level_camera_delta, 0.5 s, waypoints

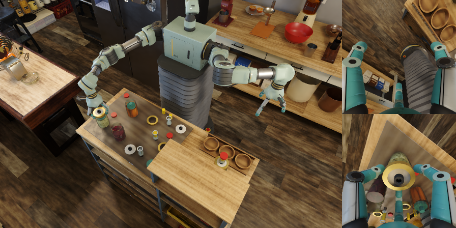R -455 1087 872, 0 100 0, 56 0 83, 73, tips 0 -44 147, 38 22 147, -39 22 147. L 501 940 785, 0 100 0, -77 0 -64, 142, tips 0 82 147, 71 -41 147, -71 -41 147. Base. Camera 1221, -1 79 62, 100 1 0

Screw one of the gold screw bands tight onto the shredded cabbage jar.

R500511500500500500480t500533489i462477483m538478483 L500500500 B500500500
